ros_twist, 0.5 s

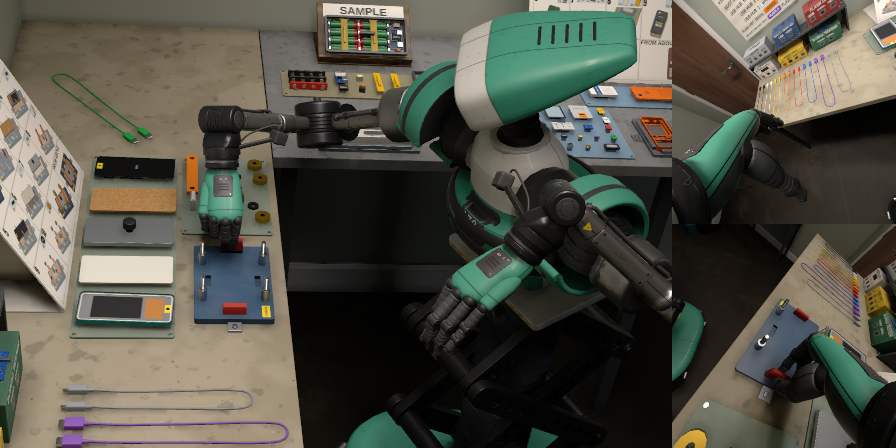R 487 -236 35, -10 -9 -99, 39 91 -12, 0, tips 15 35 124, 16 56 125, 7 44 64, -10 42 58, -22 41 52. L 399 328 257, 0 -1 -100, -100 1 0, 96, tips 15 12 123, 21 -106 124, 4 -106 125, -13 -107 122, -28 -104 102. Base. Camera 1198 1230 1247, -44 -69 -58, -88 47 10

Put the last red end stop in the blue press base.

right_twist: {linear: {x: 0.005, y: 0.003, z: -0.009}, angular: {x: 0.04, y: -0.05, z: -0.02}}
right_gripper: {position: 0.000}
right_thumb: {thumb_x: 0.000, thumb_y: 0.000, thumb_z: 0.000}
right_index: {index_x: 0.000, index_y: 0.000, index_z: 0.000}
right_middle: {middle_x: 0.000, middle_y: 0.000, middle_z: 0.000}
right_ring: {ring_x: 0.000, ring_y: 0.000, ring_z: 0.000}
right_little: {little_x: 0.000, little_y: 0.000, little_z: 0.000}
left_twist: {linear: {x: 0.000, y: 0.000, z: 0.000}, angular: {x: 0.00, y: 0.00, z: 0.00}}
left_gripper: {position: 0.096}
left_thumb: {thumb_x: 0.000, thumb_y: 0.000, thumb_z: 0.000}
left_index: {index_x: 0.000, index_y: 0.000, index_z: 0.000}
left_middle: {middle_x: 0.000, middle_y: 0.000, middle_z: 0.000}
left_ring: {ring_x: 0.000, ring_y: 0.000, ring_z: 0.000}
left_little: {little_x: 0.000, little_y: 0.000, little_z: 0.000}
cmd_vel: {linear: {x: 0.000, y: 0.000}, angular: {z: 0.000}}
